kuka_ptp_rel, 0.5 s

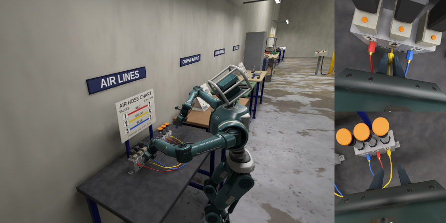R joints 115 51 -108 132 -101 87 103, 405 -207 1042, 37 -17 -91, -40 -92 1, 38. L joints 88 34 -103 85 -108 50 35, 610 133 922, 46 -20 -87, -40 -91 0, 15. Torso joints 415. Base. Camera 252 1191 1726, 16 -92 -36, -99 -15 -5

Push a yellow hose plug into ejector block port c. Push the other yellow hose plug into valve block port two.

R: PTP_REL {A1 1.08, A2 -0.01, A3 0.83, A4 -0.43, A5 1.70, A6 0.68, A7 -0.78}
L: PTP_REL {A1 1.58, A2 -1.25, A3 -0.81, A4 -2.04, A5 2.40, A6 -0.63, A7 -1.32}
L: GRIP(0.0)
SET_torso({t1 -9.9})
